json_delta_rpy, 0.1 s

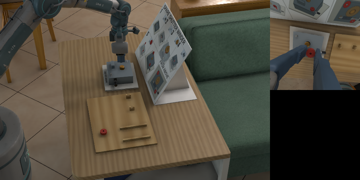R 586 384 127, 0 -1 -100, -12 -99 1, 25. Base. Camera 442 -1268 1239, 10 78 -61, 99 -13 -2

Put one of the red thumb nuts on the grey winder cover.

{"arm": {"position": {"x": 7.7, "y": 14.5, "z": -3.3}, "rotation": {"roll": 0.1, "pitch": 0.1, "yaw": 7.5}, "grip": 0.00}}
